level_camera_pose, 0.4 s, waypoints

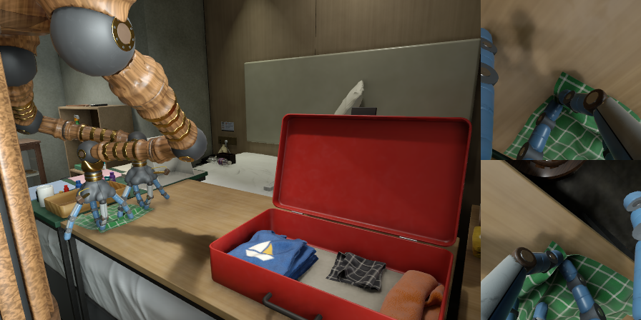R -544 482 1067, -1 100 0, -69 0 72, 0, tips 0 -9 177, 116 0 177, 0 10 177, -116 0 177. L -438 481 1255, -1 100 1, 79 1 -62, 0, tips 0 9 179, 123 0 175, 0 -10 179, -116 0 177. Base. Camera 502, -1 23 97, 100 4 0
R364621517499600500431500572000t500500500i500500500m500500500r500500500 L391620564499600501579501438000t500500500i500500500m500500500r500500500 B500500500

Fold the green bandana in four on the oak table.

R366611516500600500431500572000t500512493m500482489r500500499 L394610563500600500579500438000t500484490i506500496m500523485
